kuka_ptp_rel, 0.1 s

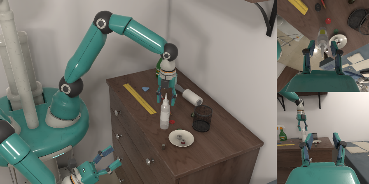R joints -19 78 83 110 88 19, 500 234 125, 0 91 42, 100 0 -1, 62. L joints 48 7 94 -15 65 -88, 305 554 150, 0 0 -100, 70 71 0, 50. Torso joints 512. Camera 1227 1 899, -76 35 -55, 42 91 0

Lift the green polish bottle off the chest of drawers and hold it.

L: GRIP(50.5)
